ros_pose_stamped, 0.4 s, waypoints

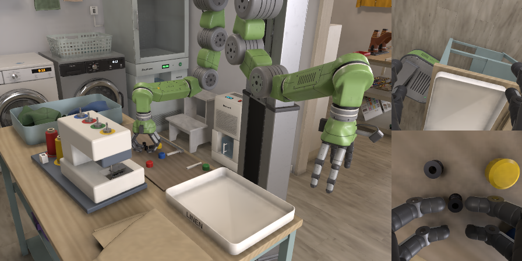R 394 -101 781, 0 0 -100, -89 45 0, 20, tips 19 -19 130, 18 17 129, -18 17 129, -18 -17 129. L 47 587 998, 0 0 -100, 84 55 0, 126, tips 18 74 147, 18 -74 147, -18 -74 147, -18 74 147. Base. Camera 619 1169 1422, -31 -87 -39, -94 33 1
right_pose: {position: {x: 0.3937, y: -0.1006, z: 0.7814}, orientation: {x: 0.525, y: -0.851, z: 0.001, w: 0.000}}
right_gripper: {position: 0.0201}
right_thumb: {thumb_x: 0.0185, thumb_y: -0.0193, thumb_z: 0.1297}
right_index: {index_x: 0.0184, index_y: 0.0167, index_z: 0.1291}
right_middle: {middle_x: -0.0184, middle_y: 0.0173, middle_z: 0.1290}
right_ring: {ring_x: -0.0184, ring_y: -0.0165, ring_z: 0.1289}
left_pose: {position: {x: 0.0466, y: 0.5871, z: 0.9976}, orientation: {x: 0.475, y: 0.880, z: -0.001, w: 0.000}}
left_gripper: {position: 0.1261}
left_thumb: {thumb_x: 0.0184, thumb_y: 0.0740, thumb_z: 0.1466}
left_index: {index_x: 0.0184, index_y: -0.0741, index_z: 0.1465}
left_middle: {middle_x: -0.0184, middle_y: -0.0741, middle_z: 0.1465}
left_ring: {ring_x: -0.0184, ring_y: 0.0741, ring_z: 0.1465}
base: {forward: 0.0000, left: 0.0000, turn_left: 0.000}

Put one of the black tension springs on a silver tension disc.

right_pose: {position: {x: 0.3944, y: -0.1009, z: 0.7812}, orientation: {x: 0.525, y: -0.851, z: 0.001, w: 0.000}}
right_gripper: {position: 0.0262}
right_thumb: {thumb_x: 0.0185, thumb_y: -0.0207, thumb_z: 0.1312}
right_index: {index_x: 0.0184, index_y: 0.0211, index_z: 0.1310}
right_middle: {middle_x: -0.0184, middle_y: 0.0206, middle_z: 0.1308}
right_ring: {ring_x: -0.0184, ring_y: -0.0210, ring_z: 0.1309}
left_pose: {position: {x: 0.0465, y: 0.5869, z: 0.9977}, orientation: {x: 0.475, y: 0.880, z: -0.001, w: 0.000}}
base: {forward: 0.0001, left: -0.0001, turn_left: 0.000}
